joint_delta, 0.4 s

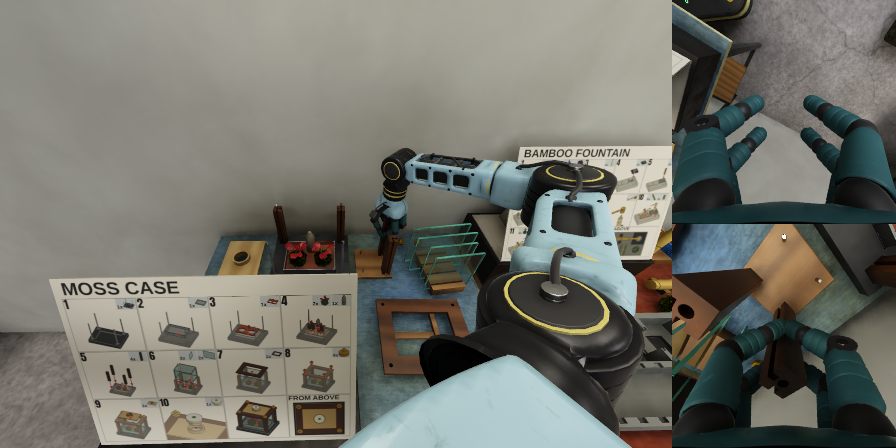R joints 70 83 -84 90 87 -76 0, 428 -495 123, 0 0 -100, 99 14 0, 0, tips 20 -4 129, 19 5 130, -19 5 130, -19 -6 130. L joints 121 76 -120 103 -83 89 110, 444 392 252, 1 0 -100, 10 100 0, 36, tips 19 26 131, 19 -26 131, -19 -26 131, -19 26 131. Torso joints 751. Base. Head -39 44. Camera 117 -52 655, 56 -45 -70, -62 -78 0

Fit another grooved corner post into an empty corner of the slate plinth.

R560496553544505387471500t499514492i500475484m500475484r500525484 L499500500499500499500500t500500500i500500500m500500500r500500500 B500500500
